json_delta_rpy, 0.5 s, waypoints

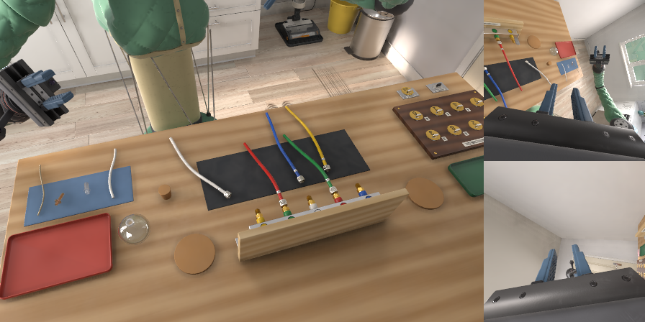R 642 -270 339, 63 60 49, 40 29 -87, 30. L 619 105 406, 12 -75 -65, -62 -57 54, 28. Camera 1117 -151 675, -53 24 -81, 40 92 1

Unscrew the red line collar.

{"right": {"position": {"x": 79.9, "y": 110.7, "z": -89.6}, "rotation": {"roll": -24.6, "pitch": 0.0, "yaw": -7.0}, "grip": 0.24}, "left": {"position": {"x": 113.4, "y": -68.6, "z": -103.1}, "rotation": {"roll": 22.6, "pitch": 7.6, "yaw": 17.3}}}
